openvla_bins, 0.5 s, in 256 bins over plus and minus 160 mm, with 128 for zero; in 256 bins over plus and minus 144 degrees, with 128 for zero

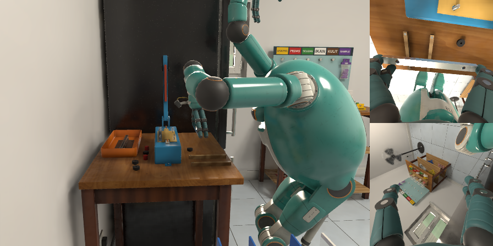R 392 -538 1329, 55 61 58, -74 67 -1, 126, tips 0 -75 146, 12 74 147, -12 74 147. L 54 29 1103, 10 97 23, -15 -22 96, 126, tips 0 93 134, 12 -92 135, -12 -80 141. Base. Camera 381, 1 -98 -21

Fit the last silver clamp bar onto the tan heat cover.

128 128 128 128 128 128 255 128 128 128 128 128 128 128 128 128 65 123 181 128 128 128 255 128 128 128 128 129 128 128 128 128 128 128 128
